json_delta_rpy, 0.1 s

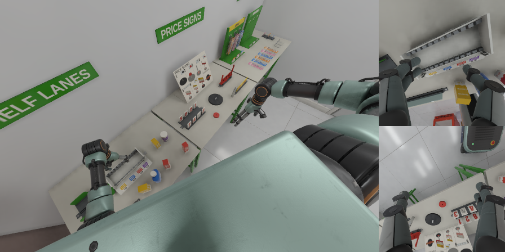R 358 -508 290, 0 0 -100, 0 100 0, 126, tips 0 -75 146, 12 74 147, -12 74 147. L 464 275 149, -2 5 -100, -3 -100 -4, 83, tips 0 51 145, 12 -49 147, -12 -49 147. Base. Camera 115 -30 911, 46 -21 -86, -42 -91 0

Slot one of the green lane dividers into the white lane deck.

{"left": {"position": {"x": -5.7, "y": 9.2, "z": 0.6}, "rotation": {"roll": -0.1, "pitch": 0.0, "yaw": -4.2}, "grip": 0.66}}
